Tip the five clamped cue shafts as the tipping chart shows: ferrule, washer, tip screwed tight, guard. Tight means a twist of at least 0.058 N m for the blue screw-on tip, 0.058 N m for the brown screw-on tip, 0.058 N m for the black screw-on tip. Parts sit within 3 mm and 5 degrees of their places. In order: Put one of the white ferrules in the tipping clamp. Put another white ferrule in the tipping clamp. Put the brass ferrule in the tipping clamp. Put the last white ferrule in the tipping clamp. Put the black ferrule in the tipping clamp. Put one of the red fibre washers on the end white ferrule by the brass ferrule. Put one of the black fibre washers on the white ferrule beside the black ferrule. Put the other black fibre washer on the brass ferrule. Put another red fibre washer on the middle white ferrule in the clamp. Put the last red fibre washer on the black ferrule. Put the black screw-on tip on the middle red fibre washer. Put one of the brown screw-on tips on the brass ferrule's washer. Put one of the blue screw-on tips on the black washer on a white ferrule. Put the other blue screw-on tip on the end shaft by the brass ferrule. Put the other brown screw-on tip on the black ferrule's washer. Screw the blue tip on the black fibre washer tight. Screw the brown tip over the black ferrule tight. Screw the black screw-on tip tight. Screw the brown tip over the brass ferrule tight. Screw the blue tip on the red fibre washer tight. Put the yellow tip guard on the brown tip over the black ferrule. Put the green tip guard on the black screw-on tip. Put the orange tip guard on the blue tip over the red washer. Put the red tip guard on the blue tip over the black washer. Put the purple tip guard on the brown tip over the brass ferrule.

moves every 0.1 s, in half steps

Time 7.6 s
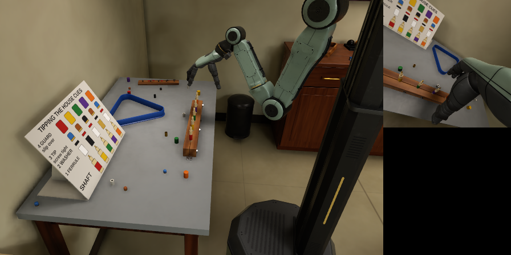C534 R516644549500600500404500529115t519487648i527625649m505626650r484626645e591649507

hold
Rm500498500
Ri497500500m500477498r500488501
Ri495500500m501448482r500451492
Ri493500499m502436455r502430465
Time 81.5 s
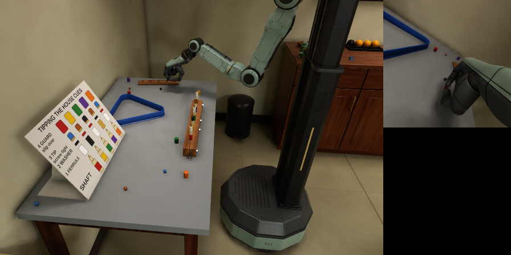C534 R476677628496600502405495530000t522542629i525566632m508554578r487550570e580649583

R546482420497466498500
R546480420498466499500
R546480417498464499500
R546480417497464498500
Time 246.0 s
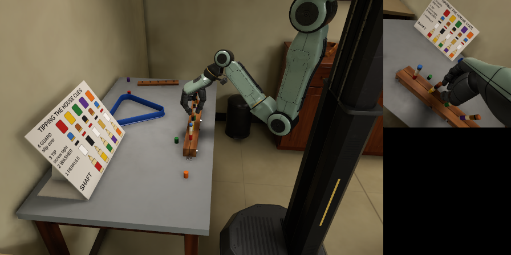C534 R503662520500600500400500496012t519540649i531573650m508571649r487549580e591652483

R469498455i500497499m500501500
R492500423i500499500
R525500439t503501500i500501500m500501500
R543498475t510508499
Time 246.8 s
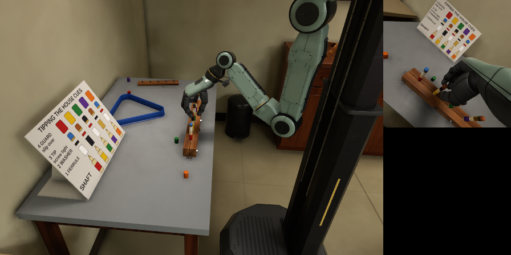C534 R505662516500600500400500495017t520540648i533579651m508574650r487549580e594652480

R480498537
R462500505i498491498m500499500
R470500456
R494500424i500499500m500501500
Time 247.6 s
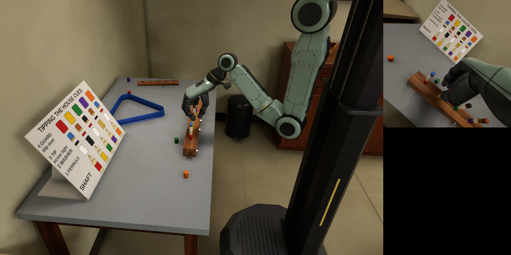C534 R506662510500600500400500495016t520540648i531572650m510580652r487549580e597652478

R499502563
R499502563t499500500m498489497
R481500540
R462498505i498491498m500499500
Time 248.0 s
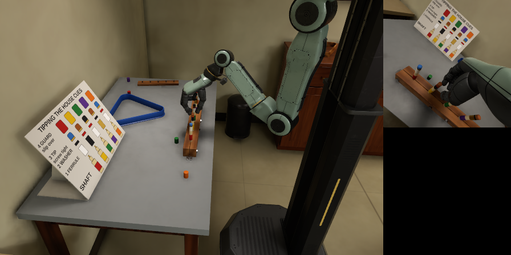C534 R503662520500600500400500496012t519541648i531573650m508571649r487549580e591652483

R469498455
R492500423i500499500m501502500
R526500437
R543500472t511508499i500501500
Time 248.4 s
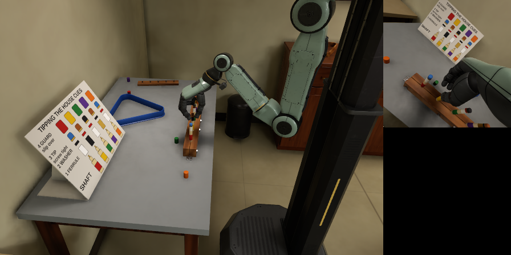C534 R504662508500600501400501496014t518539649i531571650m508572649r487549580e595652480

R530500517t503503500
R508500547t501500500
R499502563m499495499
R500502562m498489497
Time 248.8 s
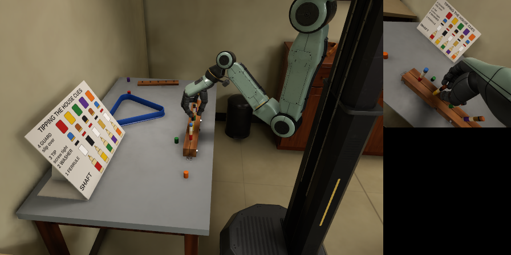C534 R505662516500600500400500495017t520540649i532579651m509573650r487549580e594652480

R482500539i499496500m499495499
R463500503i498491498m499500500
R469500455m500501500
R492500423i500499500
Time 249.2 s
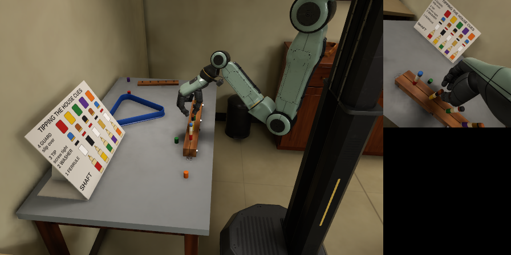C534 R500662516501600500400501496013t517539649i530571649m508572650r487549580e590652483

R526500437i500501500m500501500
R543498475t508508499
R530500517i500501500
R506502546t500501500
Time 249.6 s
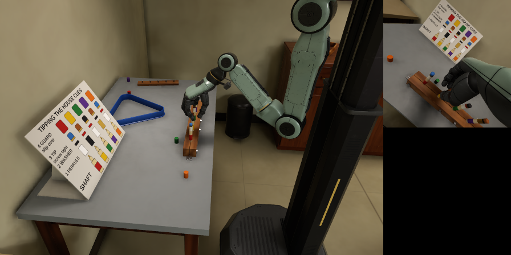C534 R506662510499600500400499495016t520540648i530572650m509579652r487549580e597652478

R499502563m500495499
R500502562m499490497
R482500539
R462500505i498491498m500499500
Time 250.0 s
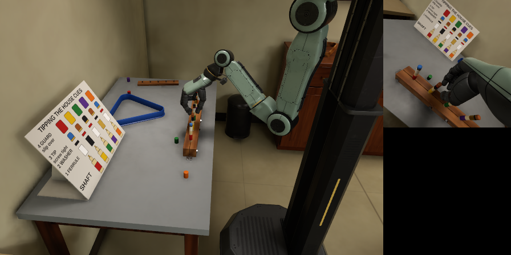C534 R503662520500600500400500496013t520540649i531573650m508571649r487549580e591652483

R469500455m500501501
R492500423i500499500
R526500437i500501500m500501500
R544498470t512508500
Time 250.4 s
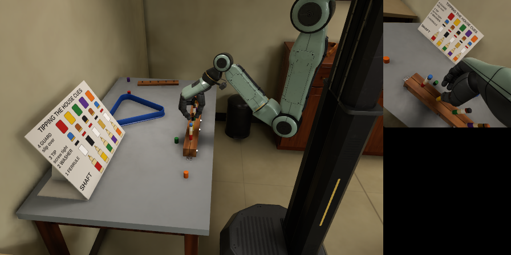C534 R504662508501600501400501496014t519539649i530572650m508572650r487549580e595652480

R531498515t503503500
R508500547t500501500
R497502565t499500500m499496499
R499502563m498490497
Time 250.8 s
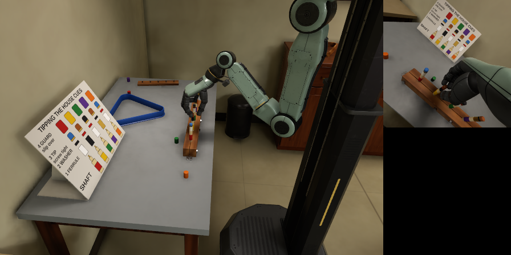C534 R505662516500600500400500495016t520541649i532579651m508574650r487549580e594652480

R481500540
R462500505i498491499m500499500
R469500455i500497500
R493500421i500499500m500501500
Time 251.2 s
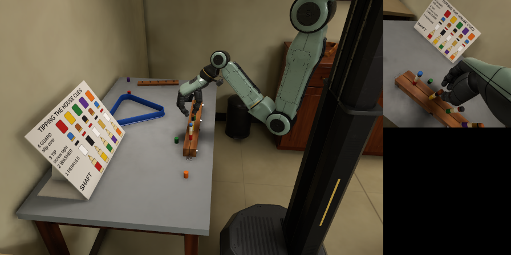C534 R500662516501600500400501496013t517539649i530571650m508572650r487549580e590652483

R526500437i500501500
R541500471t513507499i500501500
R516498512t503503499
R483500534
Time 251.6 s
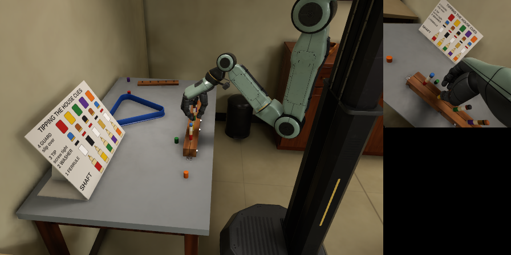C534 R504662510500600500400500496013t521540648i530572650m508574650r487549580e596652479

R478500531t499500500
R491500513
hold
Rt498501500
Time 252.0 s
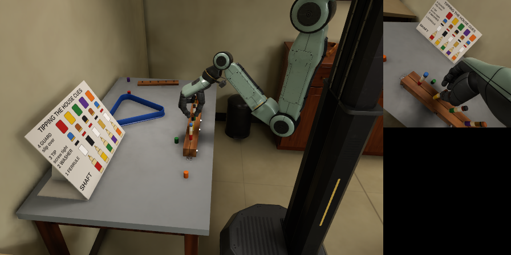C534 R502662512500600500400500496013t520540649i530572650m508573650r487549580e593652481

R499500502
hold
hold
hold
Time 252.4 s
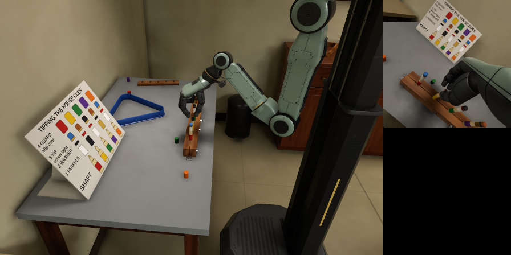C534 R502662513500600500400500496014t520539649i530572650m508573650r487549580e593652481

Ri500496500m500497500
Ri500495500m500495500
Ri500494500
Ri500494500m500495500
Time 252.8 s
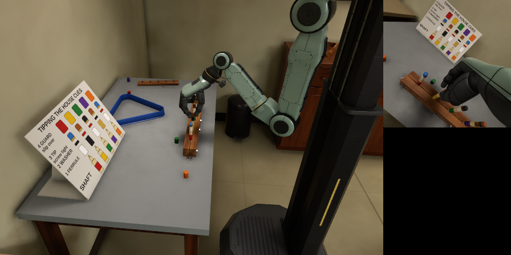C534 R502662513500600500400500496009t520539649i531567650m508568650r487549580e593652481

Ri500494500m500495500
Rm500495500
Rt500506499i500498499m500498499
Rt501516495i499495497m500495496r500500497
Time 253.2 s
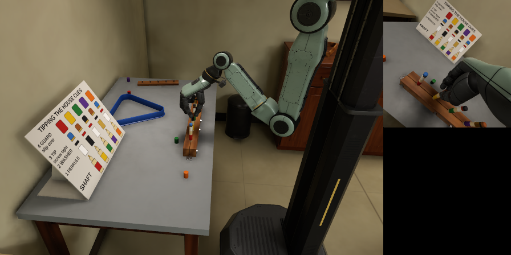C534 R502662513500600500400500496004t520540649i530561650m508566650r487549580e593652481

R501500498t502524491i498492495m499491494r500500496
Rt502524491i498492496m499490494
R498500499500506500500t501522492m499488494r500500497
R496500499500518500500r500500497
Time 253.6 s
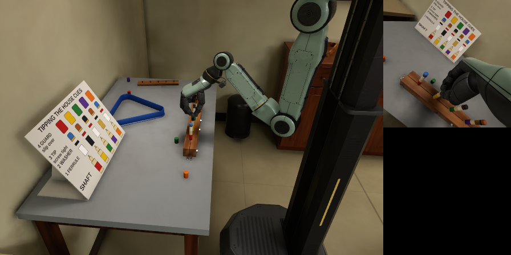C534 R502662513501600500400501500000t521543648i529555646m508566650r487549575e593652481

R496500499502538501500r500500497
R494500501502558501500r500501497
R494500501502568501500i499498500r500501497
R493500503502570501500
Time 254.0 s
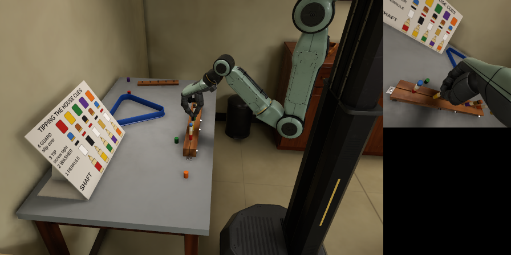C534 R502662513501600500409500542000t520543648i529554646m508566650r487550571e598652479

R495500504500570500500m499487494r500501497
R495500504500572500500
R496500505502560501500
R496500505502532501500r500501499
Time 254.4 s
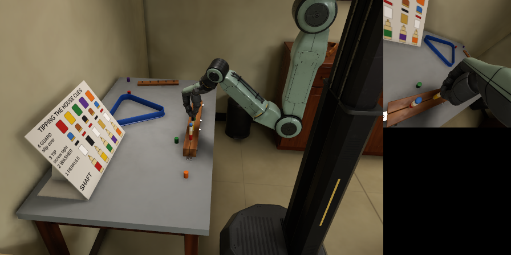C534 R501662513500600500437500578000t519543648i528553646m508567650r487551568e595652480

hold
hold
R498498503t502517494i500499499m499489494
Rt501507498m500496498
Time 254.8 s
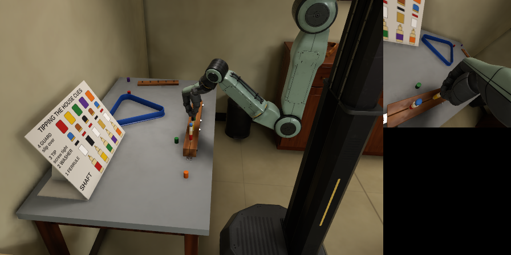C534 R501662513500600500438500579000t519543648i528553646m509567650r487551568e594652480

Rt500499500i500501500m499500500
R500500503500496500500m500501500
R500500500500470500500i500502501
R501500498500442500500t500501500i500502501m500501500
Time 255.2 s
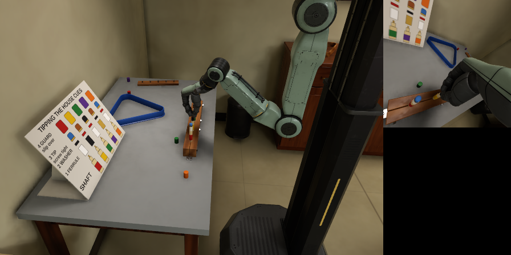C534 R501662513500600500431500573002t519540649i528554646m509568650r487551568e595652480

R501500498500430500500t500499500i500504501m500503500
R501500498500428500500t501495500i502514503m500507500r500499503
R501500498499428502500t501495500i501514502m500506500r500499506
R501500498499428502500i502518502m500503500r500499506
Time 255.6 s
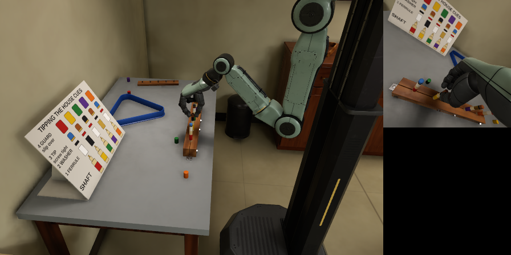C534 R502662513501600500402501520016t520535649i529567649m508575650r487550572e597652479

R503498500499434502500t500501500i501509501r500499506
R503498500500460500500i501504501r500499505
Rt500503500r500499505
Rr500499503
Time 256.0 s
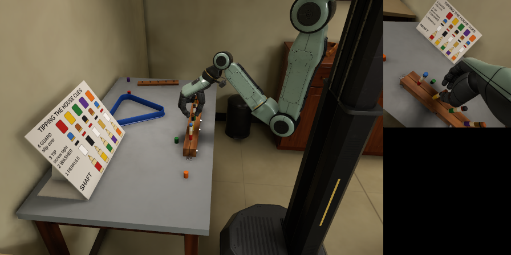C534 R502662513500600501400500496018t520537649i530574650m509574650r487549579e593652481

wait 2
Rm500499500
Rt500504500i500497500m500495500
Rt500505500i500496500m500494500
Rt500505500i500495500m500494499
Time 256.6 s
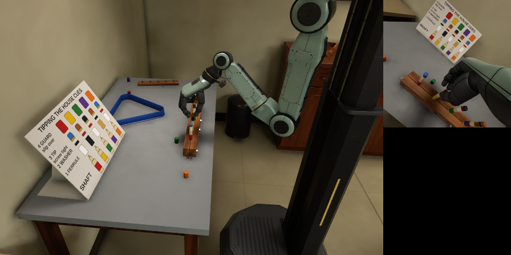C534 R502662513500600501400500496012t520540649i530571650m509570650r487548580e593652481

Rt500499500i500495500m500494500
Ri500495500m500494500
Ri500495500m499500500
Ri500495500
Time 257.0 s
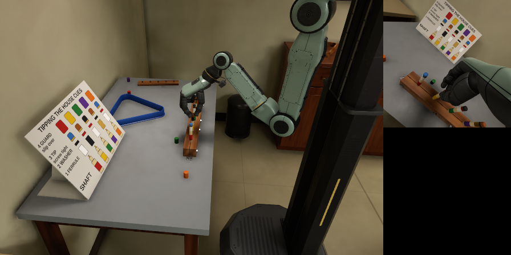C534 R502662513500600501400500496008t520538649i531565650m508566651r487548580e593652481

Rt500509498i500498499m499495498
Rt501517495i499496497m500490496r500500497
Rr500500496
R500500500500508500500t501511497i499499500m500492497
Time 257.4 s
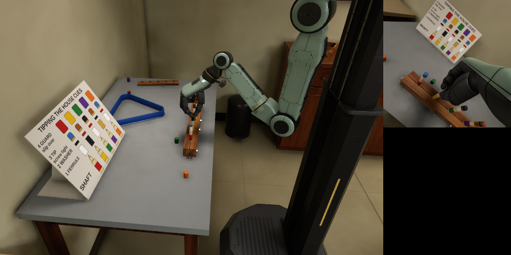C534 R502662513500600501400500496002t520542648i530561648m508566650r487548578e593652481

R497500500500520500500t500511497r500500497
R497502500500538500500t500514496i500499500m499490496r500500497
R497502500500558500500t501517495i500497499m498489495r500500497
R497502500502570501500t501519494i499496498m498488494r500501497
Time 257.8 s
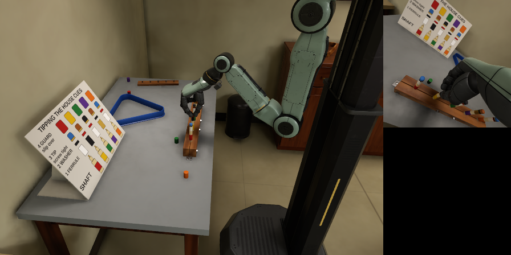C534 R502662513501600500403501524002t520542649i530560648m509566651r487549573e596652479

R496502502502572501500t502521493m498487493r500501497
R495502504502570501500t504523491i499497498m499486492r500501497
R496502505500572500500t505524491i500497498m499484492r500501497
R496500502500556500500i500497499
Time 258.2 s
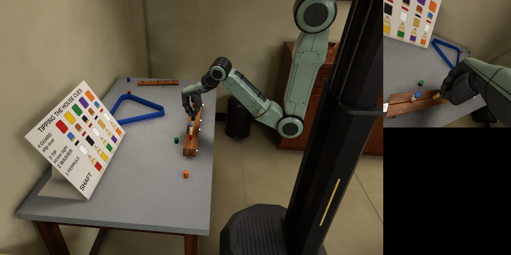C534 R502662513500600500425500566000t518543648i529557646m507565650r487550570e596652480

R494500501502528501500t505523492r500501498
hold
R496500502
hold
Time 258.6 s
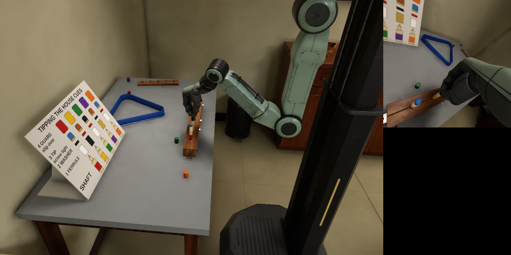C534 R502662513500600500439500579000t518543648i529556646m506564650r487551567e594652480

R494502501t503512497i500499500m500493497
Rt499500500i500499500m500501500
R494504501t500500499i500501500
Rt500500499i500502500m500501500
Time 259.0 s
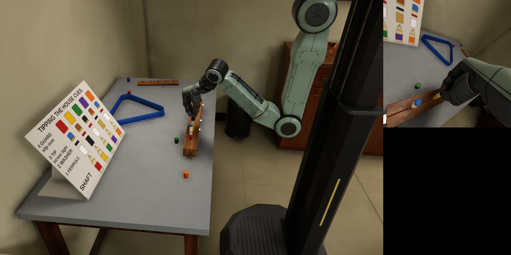C534 R501662513500600501439500579001t516540648i529555646m506565650r487551567e594652480

Ri500503500m500501500
Rt501501500i500503501m500502500
Rt502498500i501506501m500505500
hold
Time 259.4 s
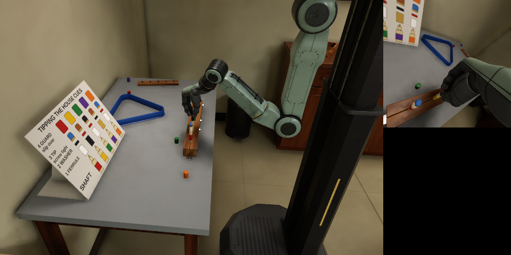C534 R501662513500600501439500579007t517538648i529560647m506569650r487551567e594652480

R500492503t502498500i501503500
R502476504t500499500m499500500
R503466510500496500500t500501500i500504501m500501500r500499504
R503466520500486500500t500502500i500507502m501502499r500499506
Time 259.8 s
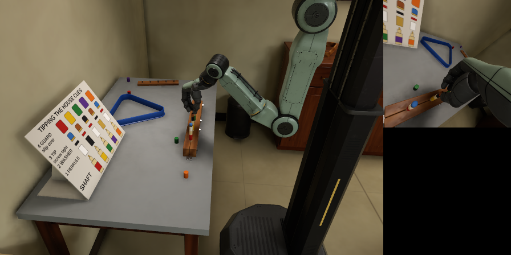C534 R502657515500600501437499577011t518538648i530564647m506571651r487550570e592652480

R506476529500476500500t501503500i501507502m502502499r500499508
R508490540500470500500i501506502r500499507
R509496546500466500500m501500500r500499506
R508496550500464500500
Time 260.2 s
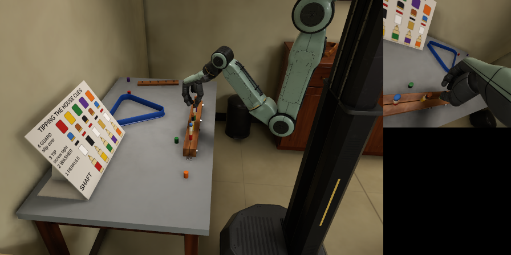C534 R503654524500600500420500560012t519540648i531571650m508572650r487549578e591652482

R508496553500462500500
R510496554500464500500i500501500
R510502551500464500500
R509510549500464500500
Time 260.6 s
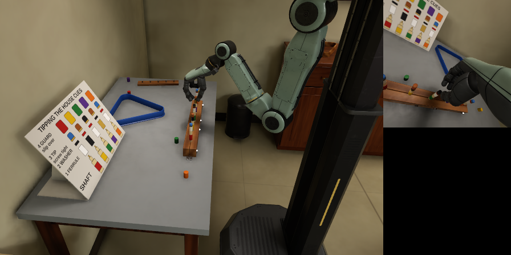C534 R505654534500600500407500538013t519540648i531572650m508572650r487549579e587652486

R508518540501468498500
R504522525502474501500
R502526511500482500500
R502526504500492500500
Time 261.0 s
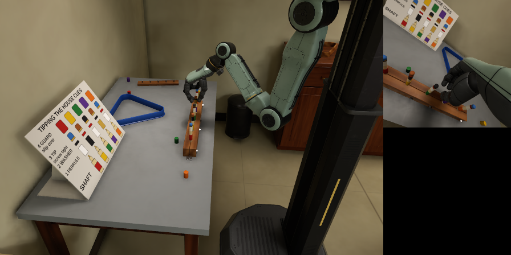C534 R506660541500600500402500517013t519540648i531572650m508572650r487549579e585651490

R500520503
R500514500
R500508500501500498500
R500502500
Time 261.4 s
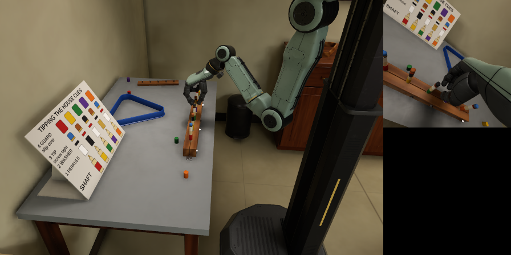C534 R506662541500600500401500517013t519540648i531572650m508572650r487549579e587651488

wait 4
R501498498
hold
hold
hold
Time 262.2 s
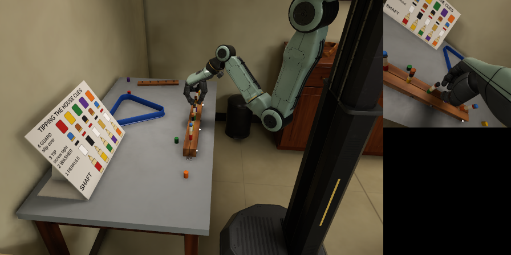C534 R506662541500600500401500517013t519540648i531572650m508572650r487549579e587651488

R484502495499500502500
R471502486
R472502453
R486500423
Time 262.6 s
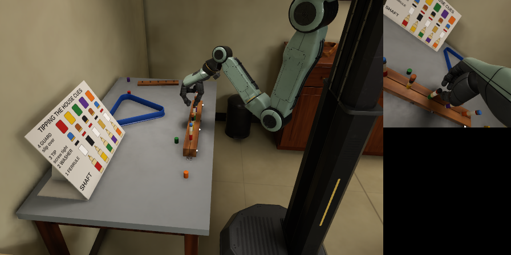C534 R502662536500600500401500517014t515539648i531572650m508572650r487549579e586651488

R517500433
R538500461t514508500
R534500507t504503500
R517500545t501501500
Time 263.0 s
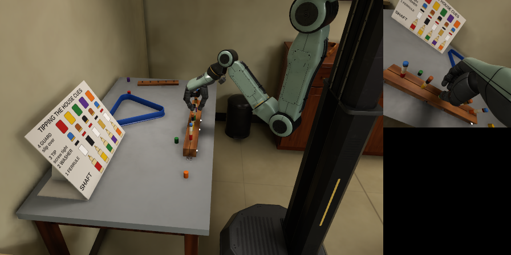C534 R507662528499600500401499517014t520540649i531572650m509576651r487549579e593652482

R511502563t499500500
R511502563m498490497
R487498542
R461498509i498492498m500499500
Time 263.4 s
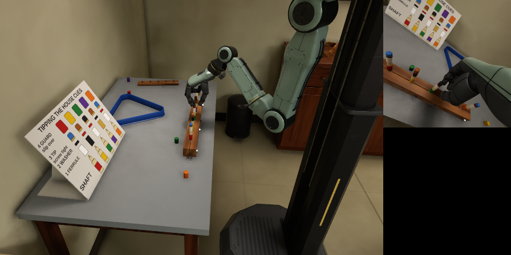C534 R508662539499600500401500517014t520540649i532577651m508572650r487549579e588652487

R459500461
R477500426i500499500m501501500
R514500433
R540500462t512509499i500501500m500501500
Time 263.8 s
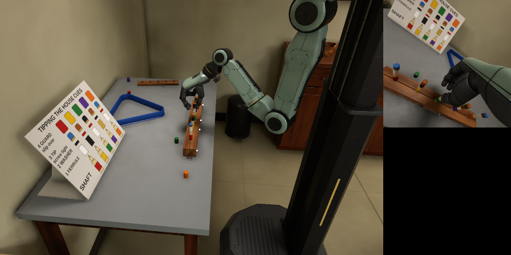C534 R503662529500600500401500517015t517538649i531572650m508572650r487549579e590652484

R536500509t503503499
R517500545
R510500564t499499501m499496499
R511502563t499499501m498490497
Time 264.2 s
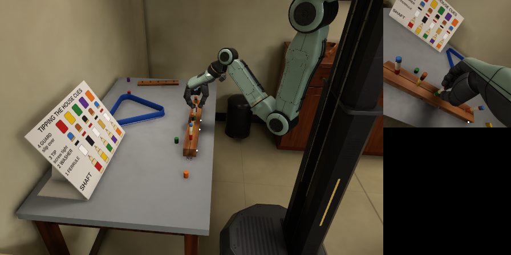C534 R507662534499600499401499516016t520540648i532575650m508576651r487549579e590652484

R487500542m499495498
R460498511i498491499m500499500
R459498461i499497500
R477500426i500499500
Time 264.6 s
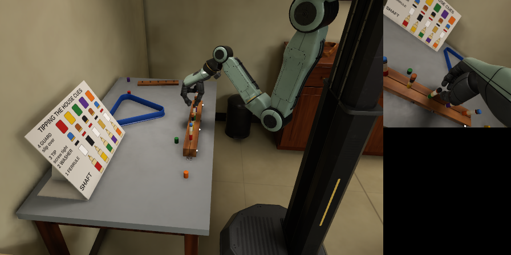C534 R502662536500600500401500517014t516538649i530571650m508572650r487549579e586651488

R514500433i500501500
R540500462t511509499
R536500509t503504499
R517500545t500501500
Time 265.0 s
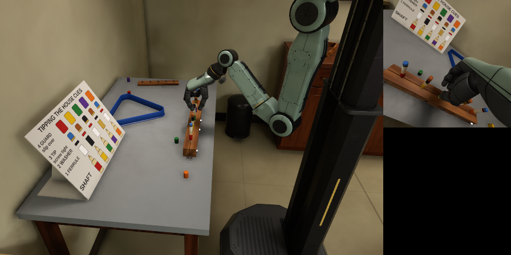C534 R507662528499600500401499517014t520540649i530572650m509576652r487549579e593652482

R511502563t499500500m499496498
R511502563m498490496
R487498542
R462498512i499491498m500499500
